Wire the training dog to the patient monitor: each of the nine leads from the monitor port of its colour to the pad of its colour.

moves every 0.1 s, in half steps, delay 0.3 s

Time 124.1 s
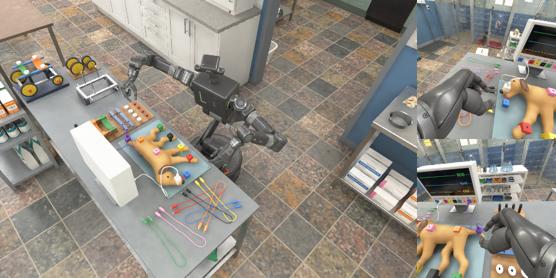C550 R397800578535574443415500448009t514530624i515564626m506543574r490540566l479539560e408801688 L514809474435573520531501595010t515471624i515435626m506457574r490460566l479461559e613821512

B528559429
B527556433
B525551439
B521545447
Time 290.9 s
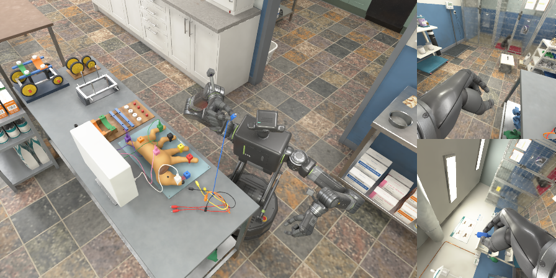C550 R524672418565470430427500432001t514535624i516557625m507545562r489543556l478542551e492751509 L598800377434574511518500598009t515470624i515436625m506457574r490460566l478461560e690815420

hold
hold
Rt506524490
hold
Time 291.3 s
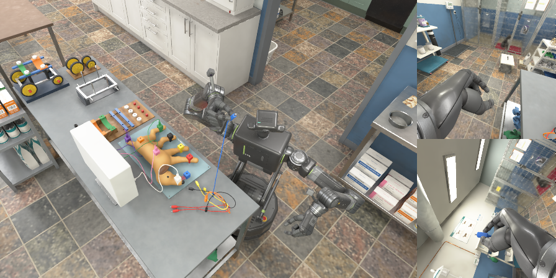C550 R524672418565470430427500432001t514535624i516557625m507545562r489543556l478542551e492751509 L598800377434574511518500598009t515470624i515436625m506457574r490460566l478461560e690815420

hold
hold
hold
hold
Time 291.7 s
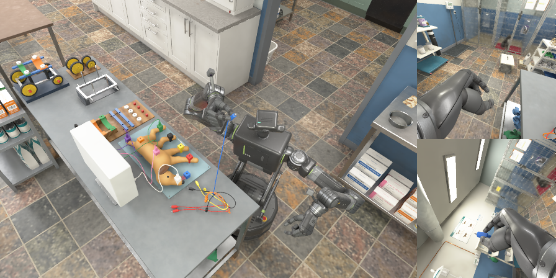C550 R524672418565470430427500432001t515535624i516557625m507545562r489543556l478542551e492751509 L598800377434574511518500598009t515470624i515436625m506457574r490460566l478461560e690815420

hold
hold
hold
hold
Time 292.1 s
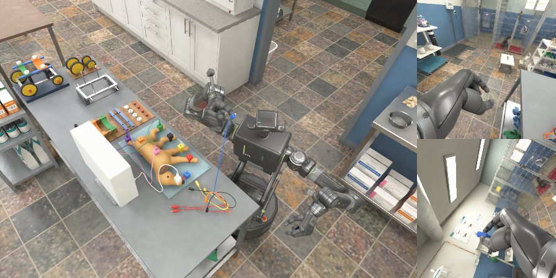C550 R524672418565470430427500432001t516535624i516557625m507545562r489543556l478542551e492751509 L598800377434574511518500598009t515470624i515436625m506457574r490460566l478461560e690815420

Re499508482
R500496504e498516466
Re497522458
Re501522456
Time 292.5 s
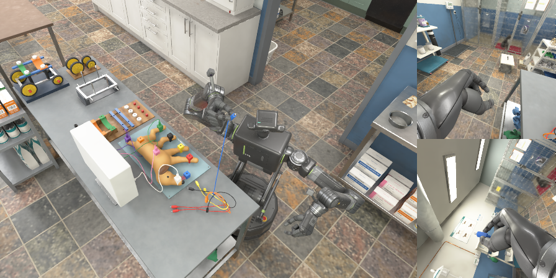C550 R524672418565470430427500432001t516535624i516557625m507545562r489543556l478542551e492751509 L598800377434574511518500598009t515470624i515436625m506457574r490460566l478461560e690815420

R498498504e503524456
Re507522455
Re511520457
Rt503524490e515520457
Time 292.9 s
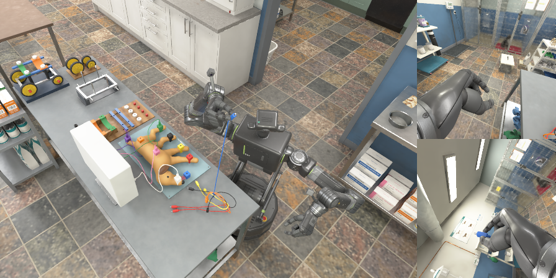C550 R524671418565470430427500432001t516535624i516557625m507545562r489543556l478542551e491755502 L598800377434574511518500598009t515470624i515436625m506457574r490460566l478461560e690815420

Re519520455
R498496504e523518456
Re525518458
R498492504e530510466
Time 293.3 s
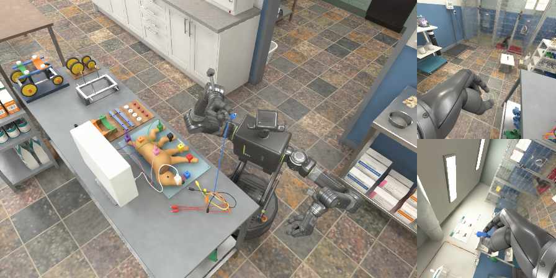C550 R524672418565471430427500432001t516535624i516557625m507545562r489543556l478542551e493759494 L598800377434574511518500598009t515470624i515436625m506457574r490460566l478461560e690815420

R500472504e537486488
R500452504e545460513
R501438508e554442531
R499440508e562440536
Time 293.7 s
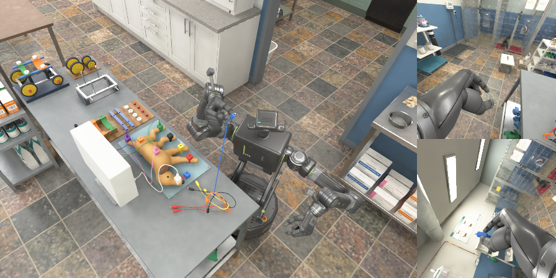C550 R524671418565470430427500432001t515535624i516557625m507545562r489543556l478542551e498762486 L598800377434574511518500598009t515470624i515436625m506457574r490460566l478461560e690815420

R498452506
R500466502
R498470502
R498474504e580448557
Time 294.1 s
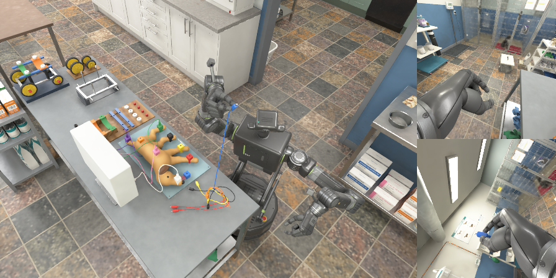C550 R524660419566471431427500431001t515535624i516557625m507545562r489543556l478542551e508752490 L598800377434574511518500598009t515470624i515436625m506457574r490460566l478461560e690815421

R501482510498502498500e574454555
Re544476533
hold
hold
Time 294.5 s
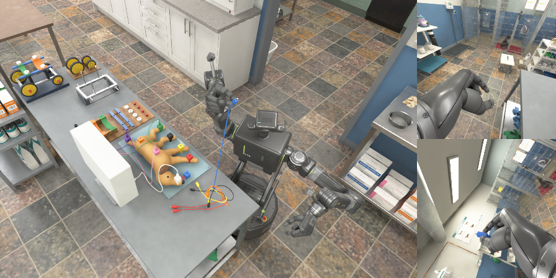C550 R524655418566470431427499431001t515535624i516557625m507545562r489543556l478542551e521742499 L598800377434574512518500598009t515470624i515436625m506457574r490460566l478461560e690815420

hold
hold
hold
Rt502524490
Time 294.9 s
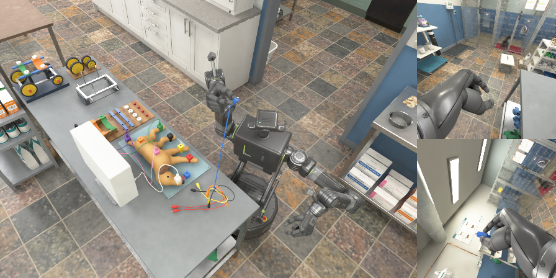C550 R524654418565470430427500432001t515535624i516557625m507545562r489543556l478542551e527739504 L598800377434574512518500598009t515470624i515436625m506457574r490460566l478461560e690815420

hold
hold
hold
hold
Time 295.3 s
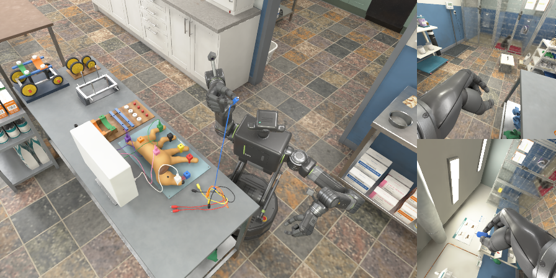C550 R524654419565469430427500432001t515535624i516557625m507545562r489543556l478542551e527739504 L598800377434574511518500598009t515470624i515436625m506457574r490460566l478461560e690815420

hold
hold
hold
hold
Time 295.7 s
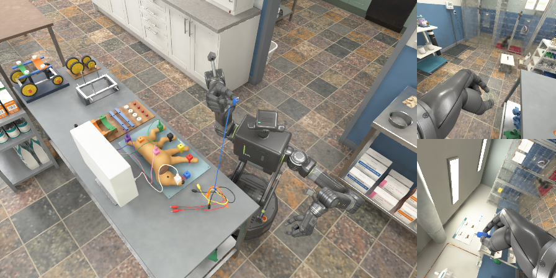C550 R524654419565470430427500432001t514535624i516557625m507545562r489543556l478542551e527739504 L598800377434574511518500598009t515470624i515436625m506457574r490460566l478461560e690815420

hold
hold
hold
R496500504e458522469
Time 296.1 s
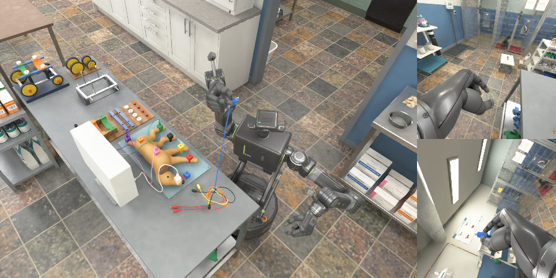C550 R524654419565470430427500432001t514535624i516557625m507545562r489543556l478542551e527739504 L598800377434574511518500598009t515470624i515436625m506457574r490460566l478461560e690815420

R496510504e420546443
R494526498
R494528502
R498540506
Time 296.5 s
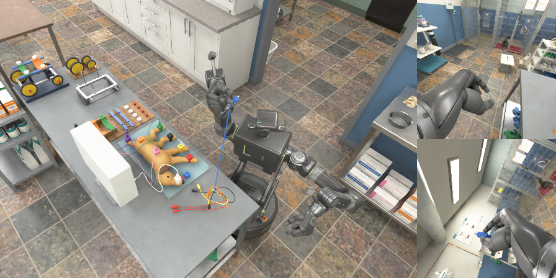C550 R524654419565469430426500432001t514535624i516557625m507545562r489543556l478542551e524740502 L598800377434574511518500598009t515470624i515436625m506457574r490460566l478461560e690815420

R501558508
R494582506
R492594505e410584478
R492602503
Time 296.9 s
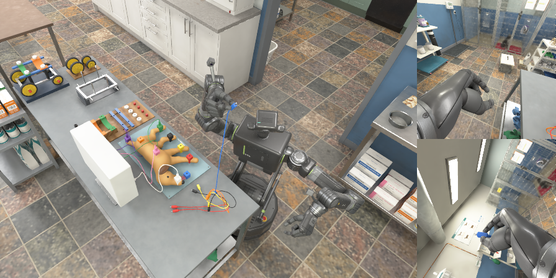C550 R523662419564469430426500432001t514535624i516557625m507545562r489543556l478542551e508751492 L598800377434574511518500598009t515470624i515436625m506457574r490460566l478461560e690815420

R496604504
R496600506
R496600506
R494600504
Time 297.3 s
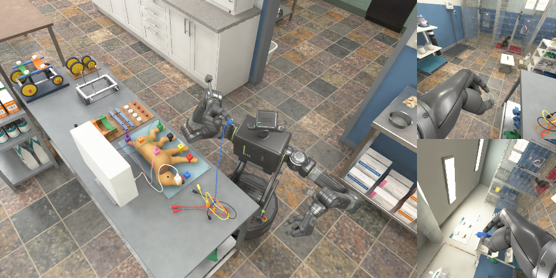C550 R522681418564469430426500433001t514535624i516557625m507545562r489543556l478542551e490768487 L598800377434574511518500598009t515470624i515436625m506457574r490460566l478461560e690815420

R494600504
R494594504
R494582504e474570504
R496552504e486548501
